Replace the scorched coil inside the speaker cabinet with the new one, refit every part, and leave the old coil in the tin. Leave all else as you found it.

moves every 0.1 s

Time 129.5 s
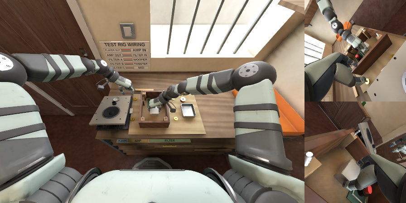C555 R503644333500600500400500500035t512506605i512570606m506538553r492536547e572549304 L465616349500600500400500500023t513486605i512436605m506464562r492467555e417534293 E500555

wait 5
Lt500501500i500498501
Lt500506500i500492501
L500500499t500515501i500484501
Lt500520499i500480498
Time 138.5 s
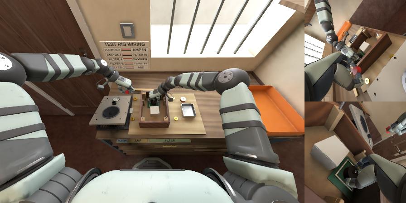C555 R503647352500600500400500500021t513515604i513561605m506537560r491534553e564558308 L465616348500600500400500500009t514477591i515447592m506463555r492465549e417534292 E500555

R501495498t501517497i502483496m500500497r500500498
R501490499r500500498
R501483499m500500497r500500498
R500477499r500500498
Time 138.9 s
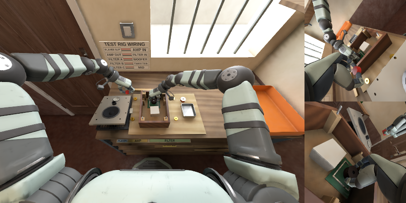C555 R503642352500600500400500500020t513516605i512561605m506537557r491534551e564555307 L465616348500600500400500500009t514477591i515447592m506463555r492465549e417534292 E500555

R500469499
R503464498500501500500m500500498r500500498e507480493
R514463495500506500500e518477489
R527467491500511500500m500500498r500501498e529476484
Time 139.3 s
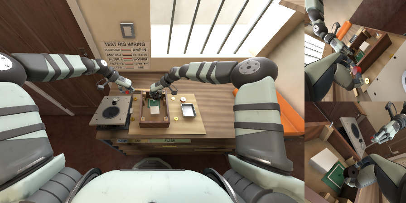C555 R507628350500600500400500506021t513516605i512561605m506537554r492534549e569546303 L465616348500600500400500500009t514477591i515447592m506463555r492465549e417534292 E500555

R543480488500518500500e540481479
R553492486500522500500e546487476
R558498484499524500500
R557499484500524500500t500516496m500501499r500501499
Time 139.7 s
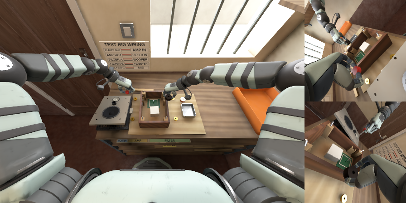C555 R528625345500600500407500537021t513516605i512560605m506537554r491535548e587539293 L465616349500600500400500500009t514477591i515447592m506463555r492465549e417534293 E500555

R557500484500525500500
R557500484500525500500
R554500484499526500500
R550502486499526500500e532508466
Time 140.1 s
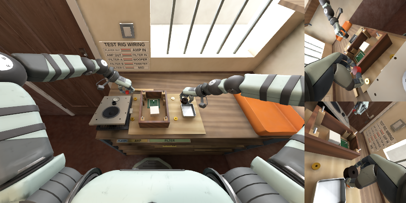C555 R552625339499600500428500569021t512516604i512560605m506538553r491536547e605538277 L465616349500600500400500500009t514477591i515447592m506463555r492465549e417534293 E500555

R539513489500517499500
R526526492500507499500
R512532496
R503529499
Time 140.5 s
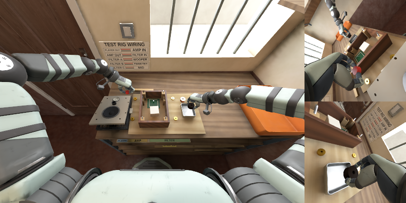C555 R561636336500600500436500577021t512516604i512560605m506538553r491536547e612545272 L465616349500600500400500500009t514477591i515447592m506463555r492465549e416534293 E500555

R499516499
R499504499
hold
R499498498500501500500
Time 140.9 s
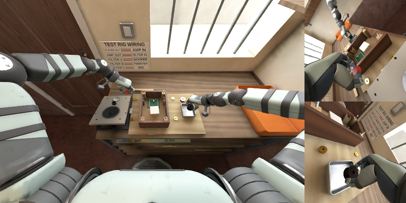C555 R562639336500600500436500577021t512516604i512560605m506538553r491536547e612547274 L465616349500600500400500500009t514477591i515447592m506463555r492465549e417534293 E500555

hold
hold
R497510500
R496520500501500500500
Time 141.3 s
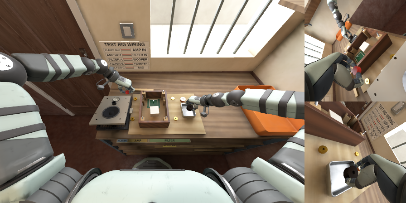C555 R561641337500600500436500577021t512516604i512560605m506538553r491536547e612547275 L465616349500600500400500500009t514477591i515447592m506463555r492465549e417534293 E500555

R497524500
R498522500
R499517499
R500511498
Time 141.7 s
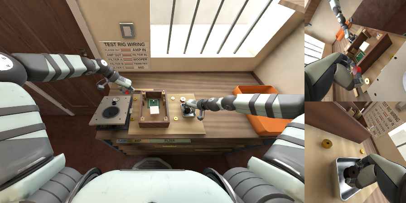C555 R560650337500600501436499577021t512516604i512560605m506538553r491536547e610552279 L465616349500600500400500500009t514477591i515447592m506463555r492465549e417534293 E500555

R500504499
R500503498
hold
hold
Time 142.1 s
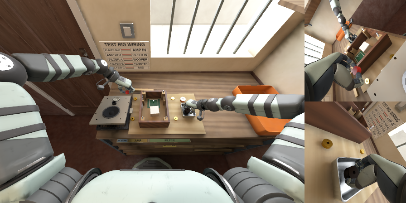C555 R560650337499600501436499577021t511515604i512560605m506538553r491536547e610553280 L465616349500600500400500500009t514477591i515447592m506463555r492465549e417534293 E500555

Rt501508499i501492499
R501501498t500501500i500501500
R501499498t500499500
R500495498i500501500
R500489499t500499500
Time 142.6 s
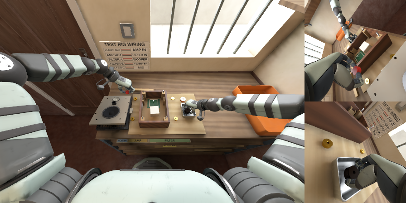C555 R560650337500600501436499577024t511514604i512562606m506538553r491536547e610552279 L465616349500600500400500500009t514477591i515447592m506463555r492465549e417534293 E500555

R500482500t500499500i500501500
R499477502t500495500i500505500
R498476508500498500500t501492500i500509500m500499504r500499504
R496483523500488500500t501490500i500511500m500500505r500498505e489496512
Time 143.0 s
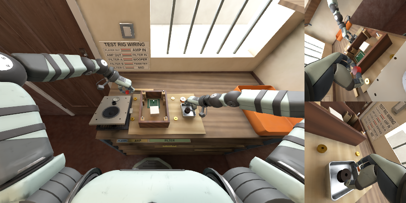C555 R560641339500600501436499577030t511509604i512567606m506538554r491536548e610548277 L465616349500600500400500500009t514477591i515447592m506463555r492465549e417534293 E500555

R495492537500477499500t501491500i500510500m500500505r500498506
R495498543500472499500t501495500m499500505r500499504
R494501542500473500500t501499500r500500503
R495506529500483500500m500499503r500500502
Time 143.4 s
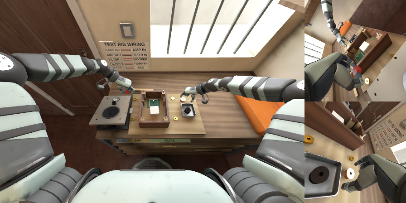C555 R558640356500600500413500549043t512502604i512577606m505537560r492534554e599550290 L465616349500600500400500500009t514477591i515447592m506463555r492465549e417534293 E500555

R497510515500493500500m500499502
R499507505
Rm500500501
R501499499501500500500
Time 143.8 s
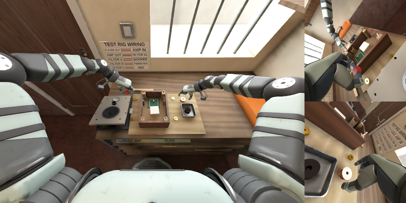C555 R557643360500600500410500543042t513502604i512577606m505536562r492534555e595554295 L465616348500600500400500500009t514477591i515447592m506463555r492465549e417534293 E500555

hold
hold
R499509499t500502500
R498517499t500506500i501497499
